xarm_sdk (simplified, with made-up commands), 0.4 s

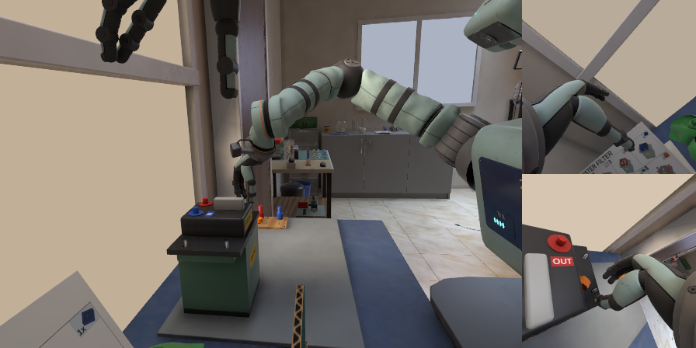R 571 -181 207, 0 1 -100, 61 -79 0, 32, tips 12 17 104, 20 61 105, 5 62 105. L 538 240 445, 34 0 -94, -94 0 -34, 81, tips 13 10 103, 18 -89 104, 3 -90 105. Base. Camera 426 501 413, 15 -96 -22, -99 -15 -4
right.set_servo_cartesian([571.4, -180.6, 206.9, -179.8, -0.4, 37.5])
right.set_gripper_position(336)
right.move_thumb(12.3, 17.1, 104.1)
right.move_index(19.8, 61.5, 105.3)
right.move_middle(5.1, 61.8, 105.1)
left.set_servo_cartesian([537.7, 240.2, 444.7, -160.2, 0.0, -90.1])
left.set_gripper_position(850)
left.move_thumb(12.7, 10.3, 103.3)
left.move_index(17.8, -89.0, 104.3)
left.move_middle(3.4, -89.5, 105.2)
base.move(0.0, 0.0, 0.0)

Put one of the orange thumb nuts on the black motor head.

right.set_servo_cartesian([579.5, -172.6, 212.9, -178.9, -3.4, 58.8])
right.set_gripper_position(421)
right.move_thumb(12.4, 13.1, 104.1)
right.move_index(19.8, 65.6, 105.3)
right.move_middle(5.1, 66.1, 105.0)
left.set_servo_cartesian([537.4, 239.7, 444.8, -160.2, 0.1, -90.0])
base.move(0.2, 0.0, 0.0)
